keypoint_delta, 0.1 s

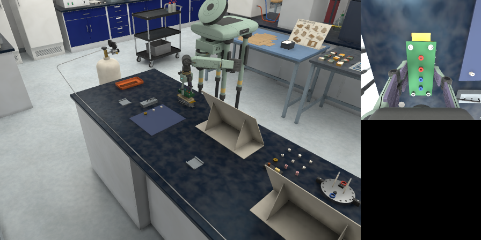R 42 928 1752, 0 100 0, -77 0 -64, 56. Base. Camera 1027, 0 56 83, 100 0 0

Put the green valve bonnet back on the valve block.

R500504500492500493507500506 B500500500
